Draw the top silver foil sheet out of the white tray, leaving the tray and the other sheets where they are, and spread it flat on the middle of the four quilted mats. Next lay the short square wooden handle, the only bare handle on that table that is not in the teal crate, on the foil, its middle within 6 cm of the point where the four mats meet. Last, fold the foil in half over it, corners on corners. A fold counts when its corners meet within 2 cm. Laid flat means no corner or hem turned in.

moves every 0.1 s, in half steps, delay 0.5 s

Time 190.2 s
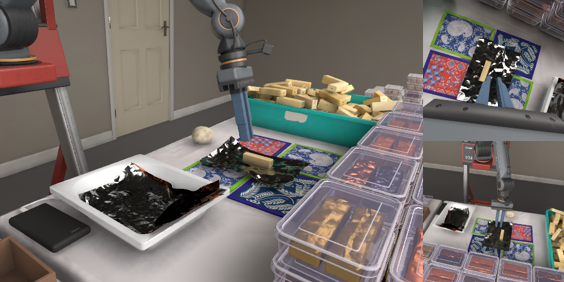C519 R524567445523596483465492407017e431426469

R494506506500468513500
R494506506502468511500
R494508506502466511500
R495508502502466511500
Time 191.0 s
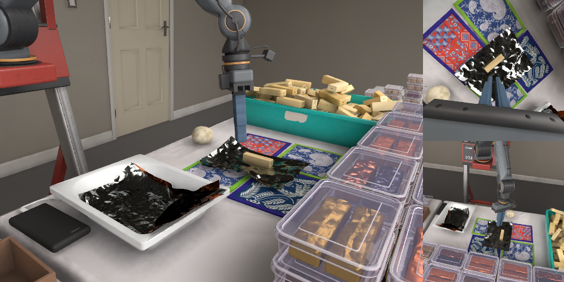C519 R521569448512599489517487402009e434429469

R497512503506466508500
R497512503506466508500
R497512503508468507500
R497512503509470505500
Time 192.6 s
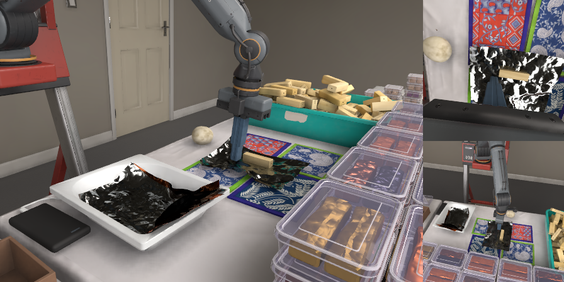C519 R518583450494600504582508444000e444442463

R500506500
R500508500498500499500
R500510500
R499510502
R500500500
hold
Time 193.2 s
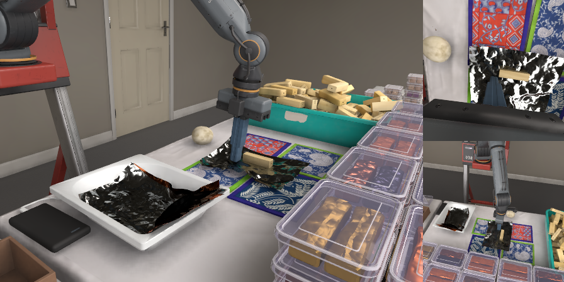C519 R518583450494600504582507444000e445442463

hold
hold
hold
hold
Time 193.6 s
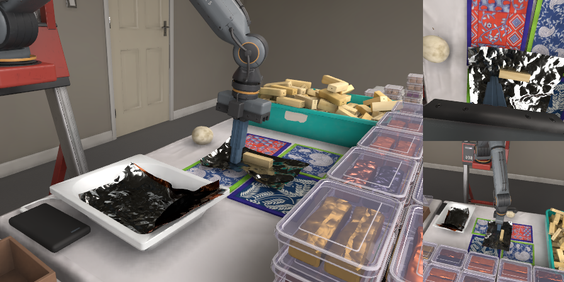C519 R518584450494600503582507444000e445443464

R497500503499500497510
R492500506499500496512
R489500507499500496500
R489500507497500497523
R489500507
R491502507499500497511
R489502507
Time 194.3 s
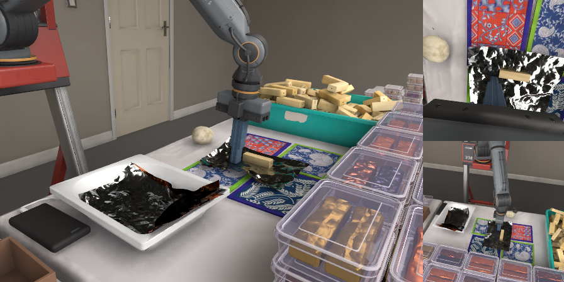C519 R518584451495600503582506444000e445442464

R489502507498500499511
R489502507
R489502507500500500511
R489500507
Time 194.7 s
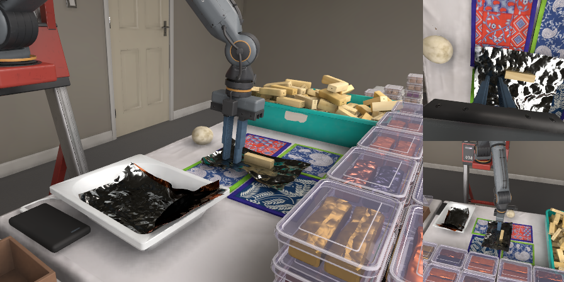C519 R516584452498600502583503444023e443439465

R489502507500500500510
R490502505
R492502504500500500506
hold
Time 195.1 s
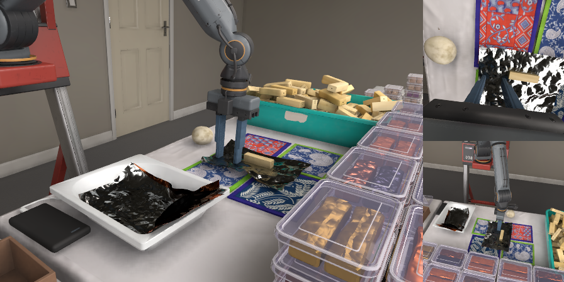C519 R514584454499600501583501444045e441437466

R497502501500500500497
hold
hold
R500500500499500502509
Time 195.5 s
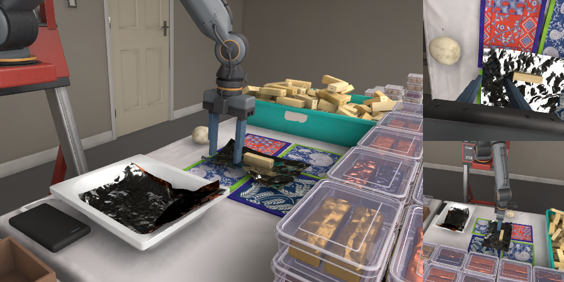C519 R511584455500600501583501444066e440436467

hold
hold
hold
hold
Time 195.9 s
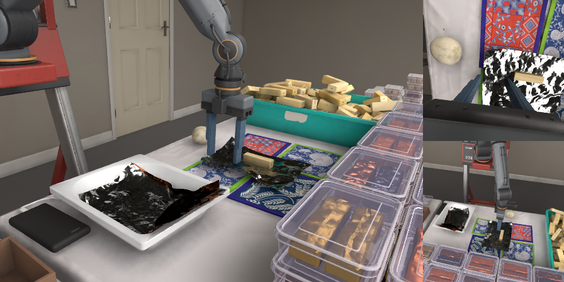C519 R511584456501600501583500444072e440435467

hold
hold
R500488500
R503474499500500500493
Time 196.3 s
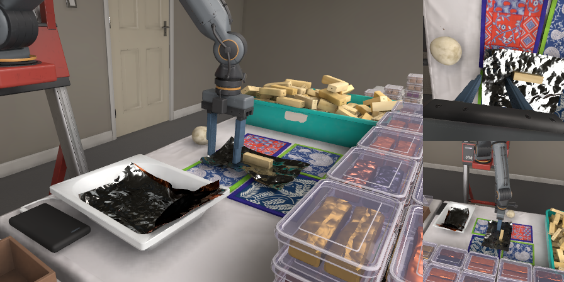C519 R511584456500600500583500444072e440435467

R516462491501500498500
R533462480499500496476
R556470467499500491500
R577480455497502490477
R583490450496502492500
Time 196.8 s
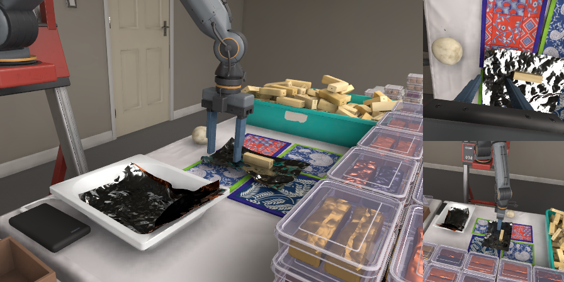C519 R511582456500600500583500444071e439435467

R582494452498500495472
R578500451497500497500
R573510454
R552528467497498501500
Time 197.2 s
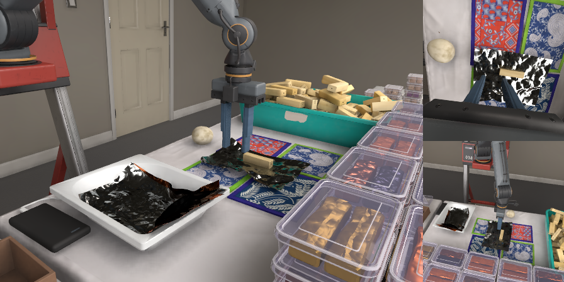C519 R521575450505600500582496443037e438434466

R527542482
R513538494499498502500
R503526497
R500512500
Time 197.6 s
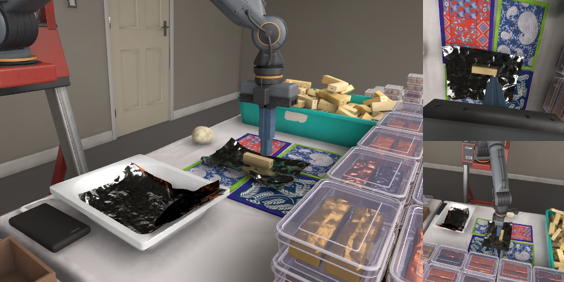C519 R538574439507600497582493443000e446444461

hold
hold
hold
R500502500
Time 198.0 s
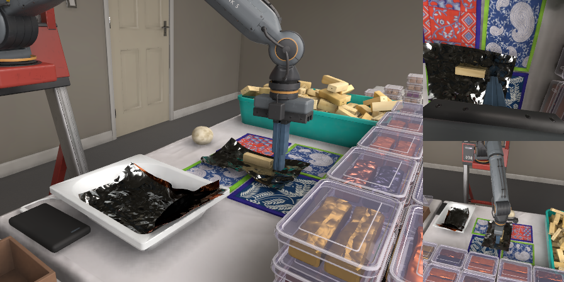C519 R544582435505600497583494444000e452456459

R500504500
R498504499
R498506499498500499500
R500506500
R500508500
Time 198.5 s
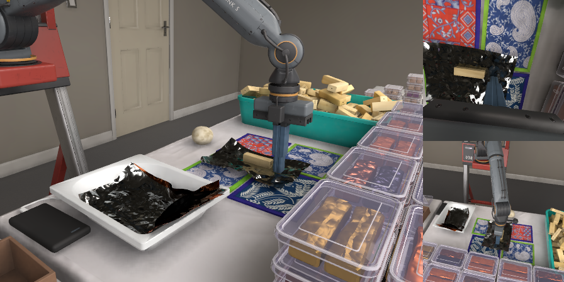C519 R544583436505600497583494444000e453456459

R500508500
R500500500
hold
hold
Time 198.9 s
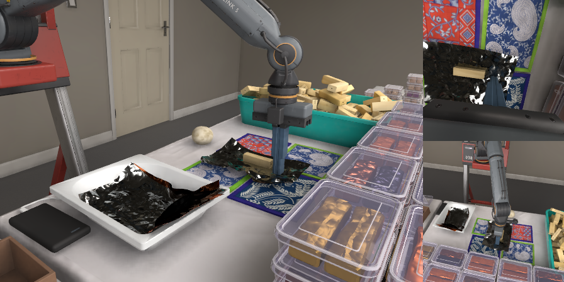C519 R544584435506600496583493444000e453457459

R500500500
hold
hold
R503500497502502501510
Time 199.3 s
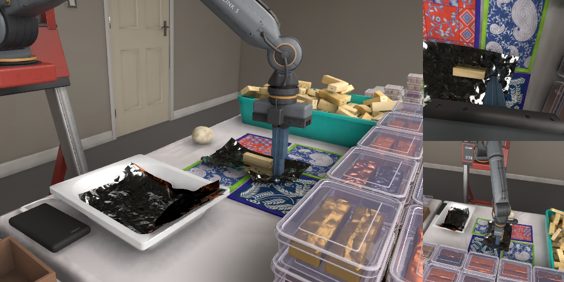C519 R544584435506600496583493444000e453457459

R508500496502502501512
R510500495501500503500
R509500493502500505518
R510502491
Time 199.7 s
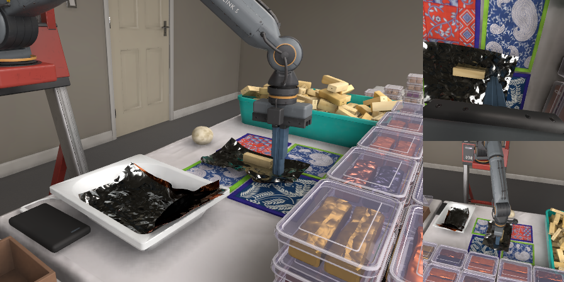C519 R544584435506600496583493444000e453457459

R509500493501500503511
R511500493
R511502493502500501511
R511500493
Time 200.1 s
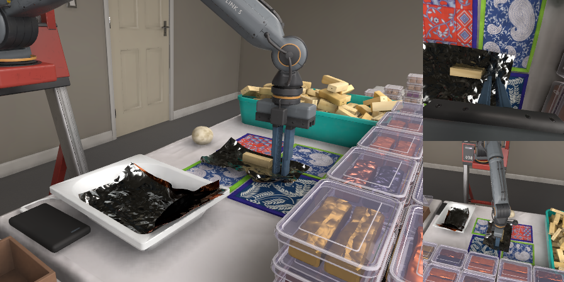C519 R546584435504600497583495444022e454459458

R511500493500500500510
R510500495
R508500494500500500506
R506500496
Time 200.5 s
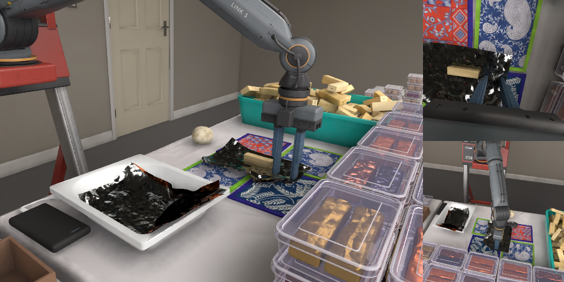C519 R548584433502600499583498444044e455463457

hold
hold
hold
hold
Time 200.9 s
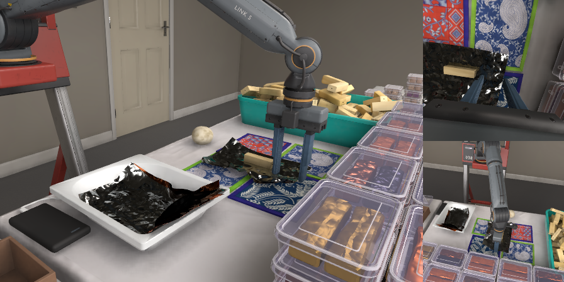C519 R550584431501600499583498444062e457466456

hold
hold
R500486500
R500470500
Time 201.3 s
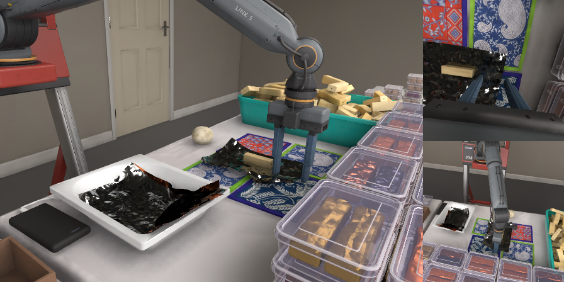C519 R550584431502600499582498443061e457467456

R496454499503504499500
R488450498507510498497
R481456493511518498500
R475470493514522496500
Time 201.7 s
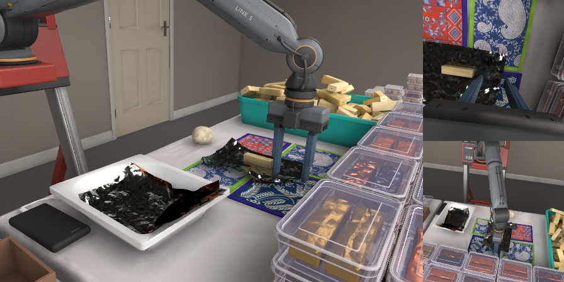C519 R550584431501600499583498444061e457467456

R471476492517526495500
R468478493517528495496
R465482490518530496500
R467484493520530498500
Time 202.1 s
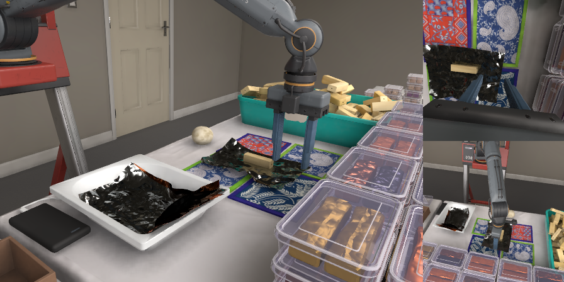C519 R549574431503600502579499439061e454461455

R467486493520530498500
R468486495518530498495
R466488494517530500500
R468492495519528500500
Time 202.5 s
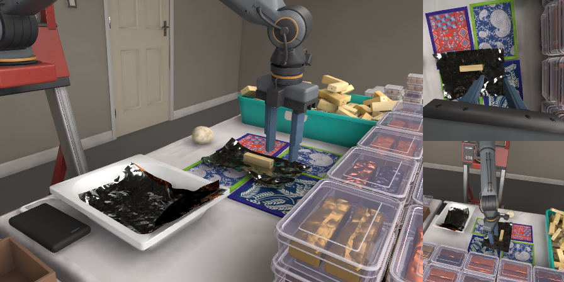C519 R542569429508599513565505424054e448452451

R470494496519530500500
R470496496518530502496
R472498496518530502500
R474500495516530501497
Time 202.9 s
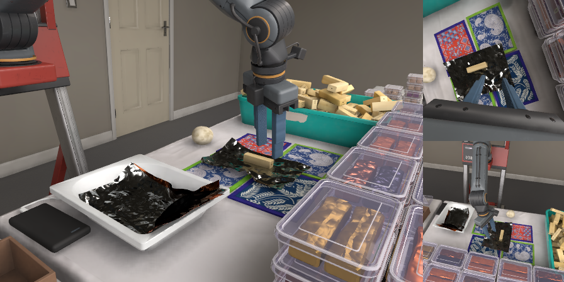C519 R535566427515596525546515412049e441445447

R473502497516530501500
R475504498518530502500
R478506497518530502500
R480510497518530504496
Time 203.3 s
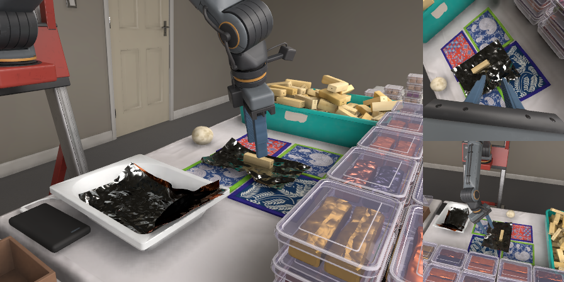C519 R528565426521592534525529407045e436440443

R482510498516528503500
R484514499516530503497
R486516497518530504500
R490518499518530504500
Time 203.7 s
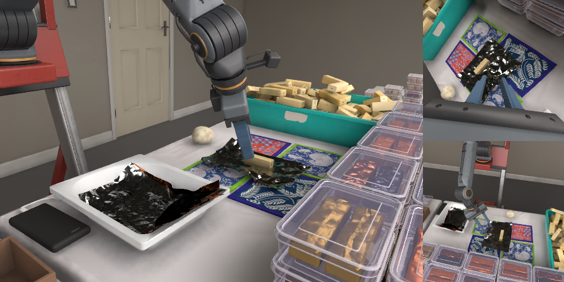C519 R522566426529587540502541409042e431437440

R492522499518530504500
R494524500516528503496
R496520499514524503500
R496512499509518503500
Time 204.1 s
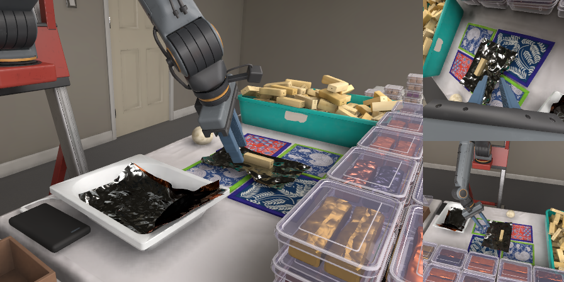C519 R518569425536582543480552417035e429436437

R498508499
R500502500
R500500500500500500500
hold
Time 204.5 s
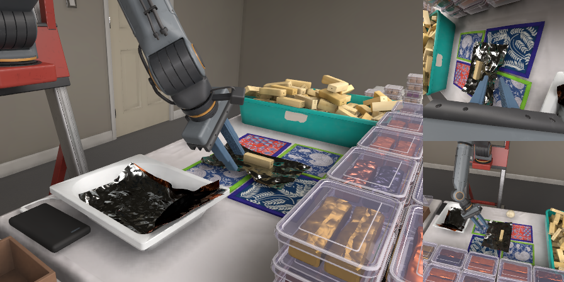C519 R516574425544578545462561431031e428438434

hold
R503506503
R505512504
R506520506
R507524509501500498500
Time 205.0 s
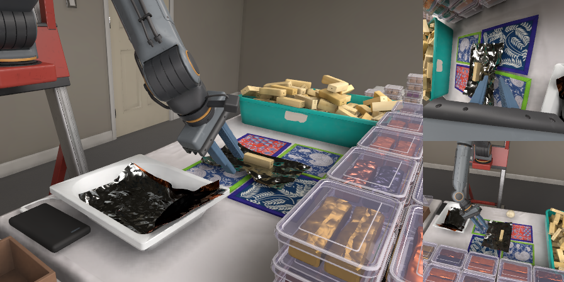C519 R516575425546577544457563435031e428439433

R511518512
R510508514
R512502515
R512500515
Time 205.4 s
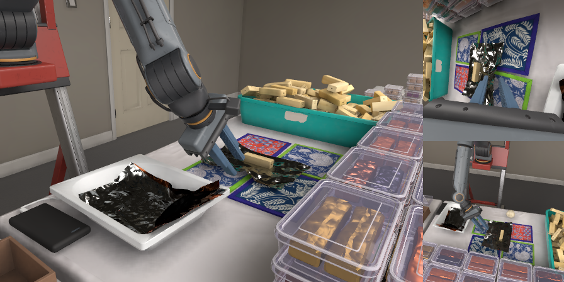C519 R517577425546577544457563435031e429440433

R510498514
R511496512
R511494512
R511492512
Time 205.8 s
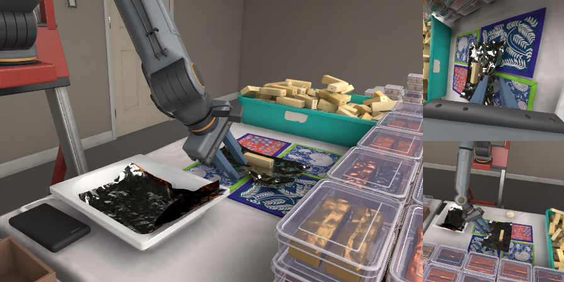C519 R519580428546577545458563435031e432442433

R507492509
R504494506
R503498503
hold
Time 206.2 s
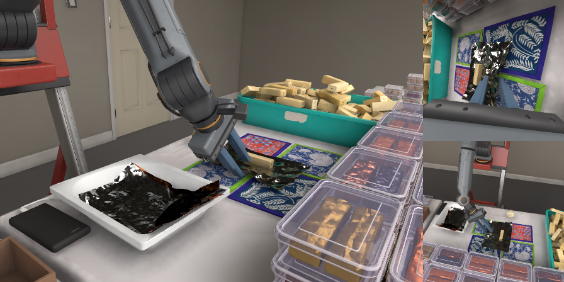C519 R521579431546577545458563435031e433442435

hold
hold
R499500497500500500497
R498502495
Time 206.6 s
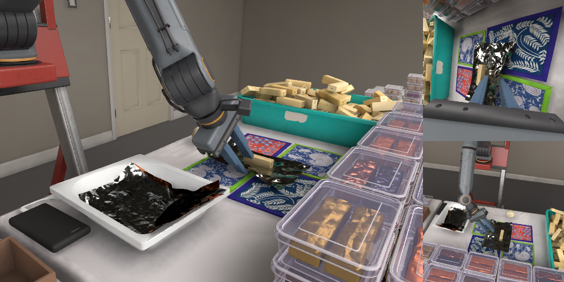C519 R523578433546577545457563435031e433441436

R496504492
R494504492
R496502494497500501497
R497502497
R499500497500500500497
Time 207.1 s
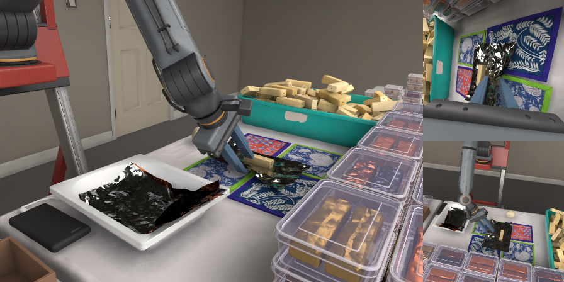C519 R523578433546577545457563435031e433441436

hold
R500500500500500500497
hold
R499500502500500500497
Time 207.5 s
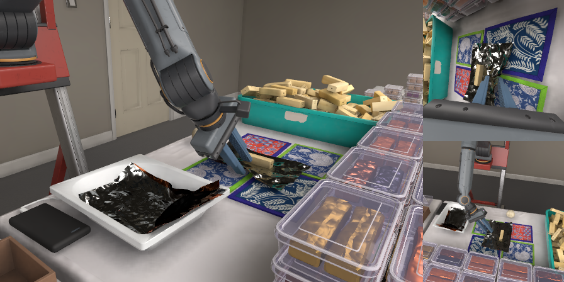C519 R522579431546577544457562435025e433442435

hold
R500500500500500500497
hold
R500500500500500500497
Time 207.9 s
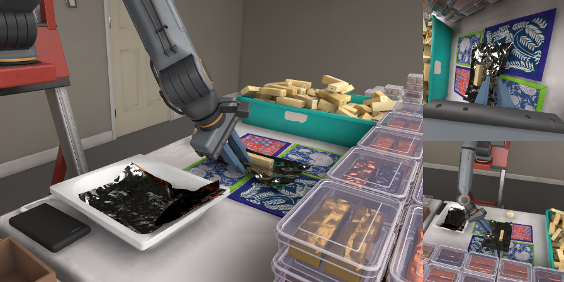C519 R522579431546577544457563435019e433442435

hold
R500500500500500500497
hold
R500500500500500500497
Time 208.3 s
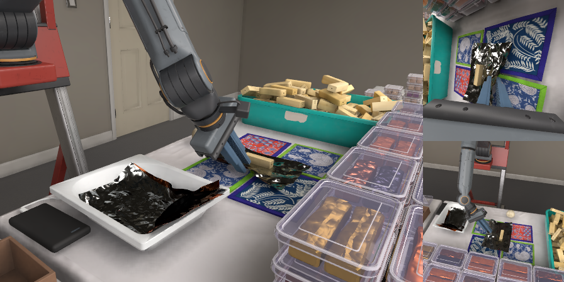C519 R522579431546577544457563435013e433442435

hold
hold
hold
hold
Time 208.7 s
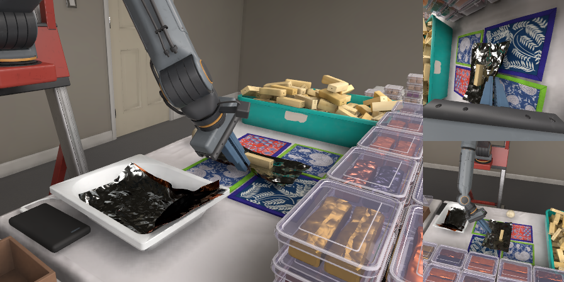C519 R522579431546577544457563435005e433442435

R499488497500500500507
R497474497
R501462503497498503500
R508460513494498506500
R511470517489500509500
R508484513483500513500
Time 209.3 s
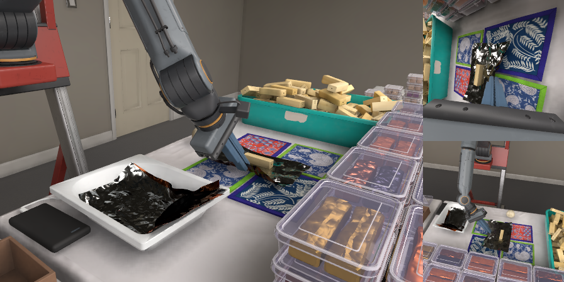C519 R522579431546577544457563435002e433442435

R507490515475500517500
R507490515473500518500
R508490513473500518500
R508492513472500520500
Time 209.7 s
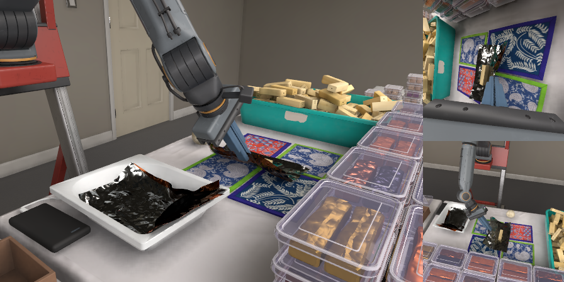C519 R522572432544579543456560433002e430437439

R510492514470500519500
R508494513470500519500
R508494513472500520500
R508496513473500518500
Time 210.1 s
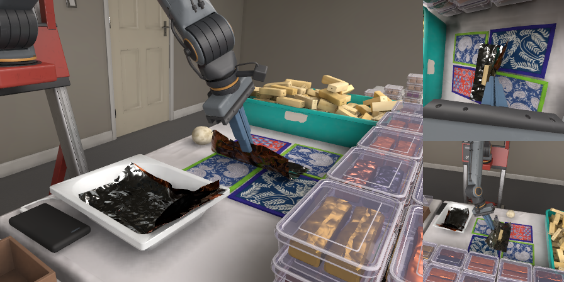C519 R524569435535590528450543424002e430432448

R507496511478500516500
R504496508483500511500
R501498503490500505500
hold
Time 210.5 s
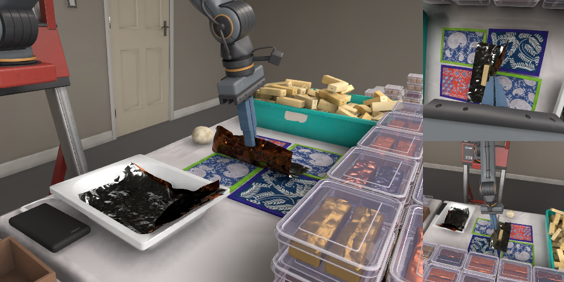C519 R527567438521597508446518418002e433431458

hold
R500500500
hold
hold
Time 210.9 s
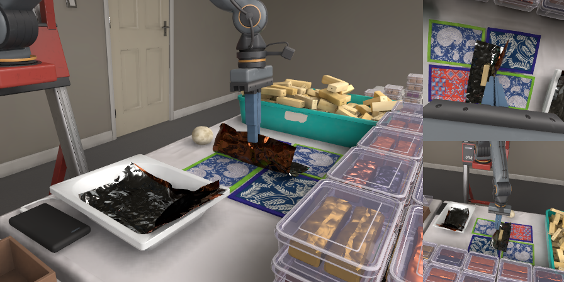C519 R528566441510599491445498416002e437433465

hold
hold
hold
hold
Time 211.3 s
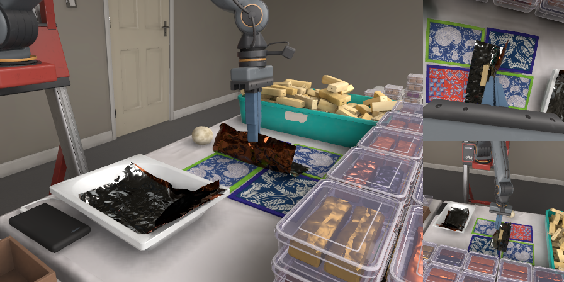C519 R528566441510599489445496416002e437433465

R501500503494500504500
R504500506488502511500
R507500511480504514500
R507502511474506519500
R509502511472504520500
R509502511472504520500
R510502514472502520500
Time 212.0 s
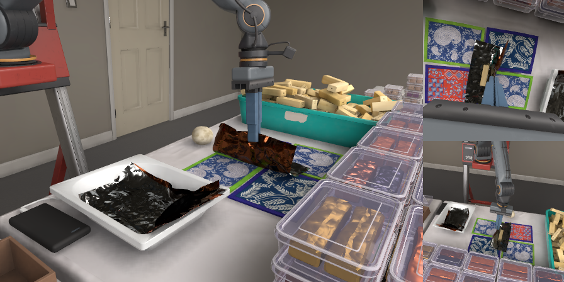C519 R529566442507599486445493417002e438434466

R512506515472502520500
R510508514472500520500
R510508514472498520500
R511512517472500520500
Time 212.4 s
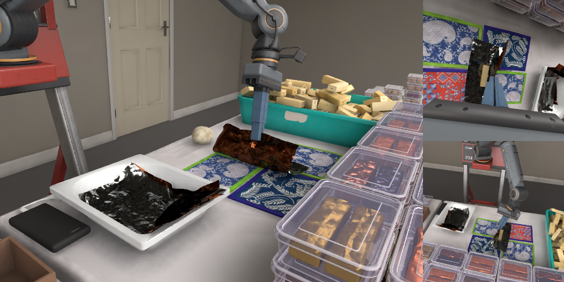C519 R530566444493595468445470422002e445441473

R511514517473500518500
R508512513478500516500
R505508510485500512500
R502504505492500506500
